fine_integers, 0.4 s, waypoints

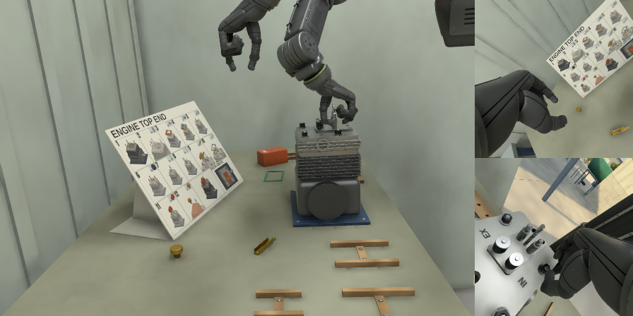R 326 34 969, 0 1 -100, -81 -59 0, 12, tips 14 22 91, 14 57 92, 5 36 62, -9 34 55, -18 33 50. L 453 270 1136, 0 0 -100, -100 0 0, 14, tips 12 -21 104, 13 -59 106, 5 -37 62, -8 -33 55, -18 -33 50. Base. Camera 113 1000 1184, 43 -86 -27, -90 -43 -8
32608,3384,96868,-27981,14184,45,1183,1406,2200,9081,1427,5657,9191,518,3630,6183,-867,3413,5521,-1764,3310,4980,45316,27015,113577,-22212,22170,-1,1412,1227,-2103,10410,1311,-5875,10563,516,-3675,6240,-814,-3345,5547,-1824,-3307,4958,0,0,0

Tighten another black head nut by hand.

32546,3395,95440,-28925,12228,12,1178,1414,2199,9082,1447,5663,9197,517,3634,6197,-871,3414,5528,-1819,3320,4913,45326,27014,113570,-22211,22172,-2,1438,1221,-2112,10411,1235,-5852,10544,511,-3679,6262,-816,-3338,5547,-1814,-3309,4904,3,-2,-3
